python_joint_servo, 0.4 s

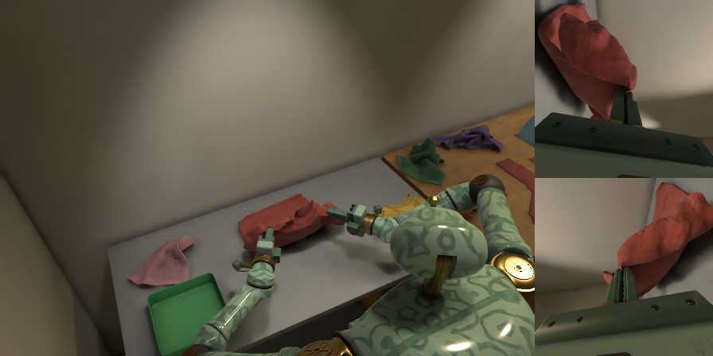R joints 106 42 -126 111 -25 -52 47, 622 -99 162, 83 54 -10, -1 -16 -99, 3. L joints 67 50 -76 111 -15 -31 6, 628 123 166, 84 -53 -9, 6 -8 100, 3. Torso joints 244. Base. Camera -211 452 1152, 71 -28 -64, -41 -91 -6
right.servo_j([1.844, 0.728, -2.196, 1.937, -0.437, -0.901, 0.828])
right.gripper.move(0.003)
left.servo_j([1.172, 0.877, -1.322, 1.931, -0.266, -0.532, 0.105])
left.gripper.move(0.003)
torso.move(0.244)
base.move(0.000, 0.000, 0.000)

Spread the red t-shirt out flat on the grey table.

right.servo_j([1.772, 0.763, -2.164, 2.032, -0.339, -0.980, 0.752])
right.gripper.move(0.001)
left.servo_j([1.108, 0.907, -1.333, 2.032, -0.214, -0.652, 0.124])
left.gripper.move(0.001)
